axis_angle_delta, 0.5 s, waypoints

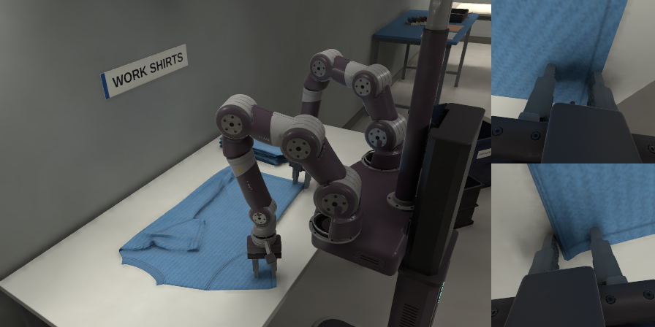R 372 -245 16, 6 0 -100, 100 0 6, 40. L 241 241 19, -1 0 -100, -84 -54 1, 40. Base. Camera -231 988 904, 50 -71 -50, -83 -56 -4

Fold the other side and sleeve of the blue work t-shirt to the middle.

right position: 0.0 0.0 -0.5; rotation: 0.10 0.81 -0.58 0.1
left position: 0.0 0.1 -0.5; rotation: 0.43 -0.88 0.23 0.1
base: 0.0 0.0 0.0
